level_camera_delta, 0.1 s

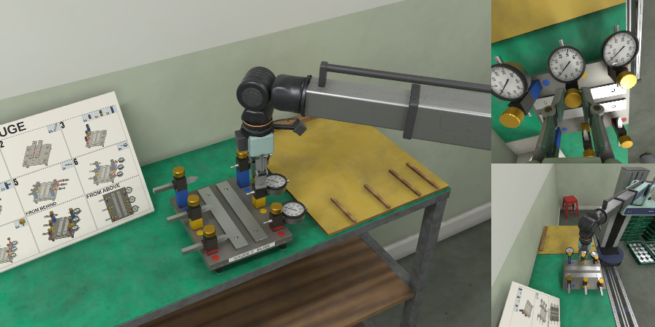R 8 800 1010, 0 100 0, 26 0 -97, 24. Base. Camera 926, -2 60 80, 100 3 0

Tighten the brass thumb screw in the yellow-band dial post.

R500500500500581500476 B500500500
